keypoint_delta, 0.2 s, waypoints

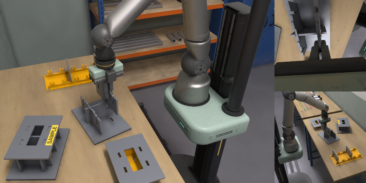R -107 574 781, 0 100 0, 85 0 53, 6. Base. Camera 696, 0 59 81, 100 0 0

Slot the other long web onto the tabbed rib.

R500514500505500503495500497 B500500500
